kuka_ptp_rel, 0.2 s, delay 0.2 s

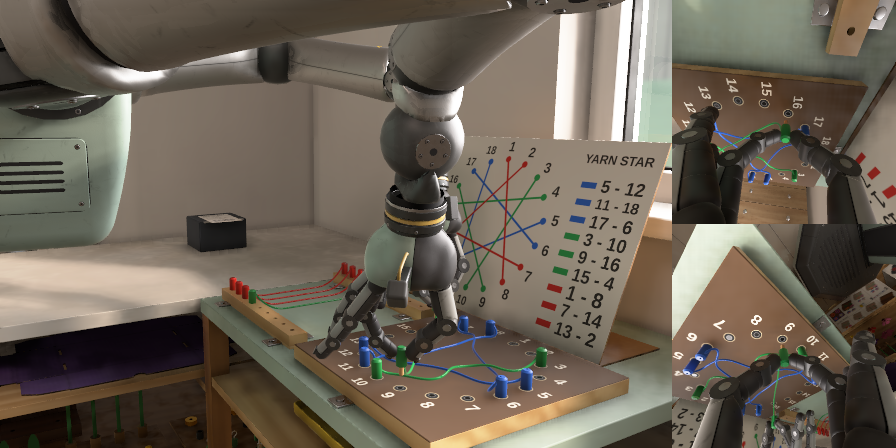R joints 99 56 -103 135 -67 -1 20, 402 -161 70, 7 26 -96, -85 52 8, 7, tips 0 -12 144, 23 85 143, 0 12 146, -23 78 145. L joints 99 19 -105 91 -64 15 -8, 538 -5 71, -5 -27 -96, 99 12 -8, 7, tips 0 15 144, 23 -79 145, 0 -10 146, -23 -86 142. Torso joints 665. Base. Camera 98 -721 313, 37 91 -17, 93 -37 0

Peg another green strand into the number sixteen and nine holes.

R: PTP_REL {A1 -0.10, A2 -0.01, A3 -0.05, A4 -0.04, A5 0.06, A6 -0.11, A7 -0.07}
R: GRIP(0.0)
L: PTP_REL {A1 -0.09, A2 -0.12, A3 -0.06, A4 -0.18, A5 0.07, A6 -0.03, A7 -0.07}
L: GRIP(0.0)
